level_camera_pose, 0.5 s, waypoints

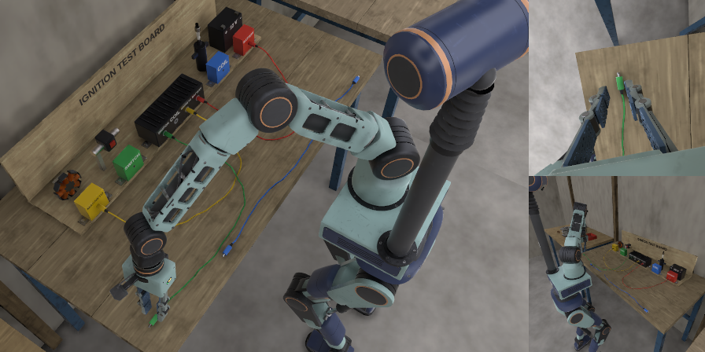R -253 1192 424, -8 98 -19, -91 0 42, 30. Base. Camera 2078, 0 83 56, 100 0 0
R437798356492598481409500542030 B500500500

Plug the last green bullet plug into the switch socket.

R436809357489598482416500554024
